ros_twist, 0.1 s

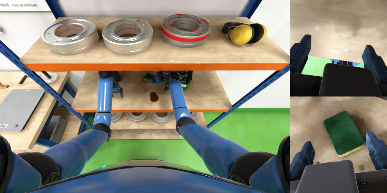R 742 -69 71, 60 50 -62, 64 -77 0, 94. L 567 216 63, 0 0 -100, 0 -100 0, 94. Camera 100 0 749, 56 0 -83, 0 -100 0

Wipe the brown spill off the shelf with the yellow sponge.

right_twist: {linear: {x: 0.121, y: 0.058, z: -0.102}, angular: {x: -0.07, y: 0.11, z: 0.03}}
right_gripper: {position: 0.094}
left_twist: {linear: {x: 0.001, y: -0.001, z: 0.000}, angular: {x: 0.00, y: 0.00, z: 0.00}}
left_gripper: {position: 0.094}
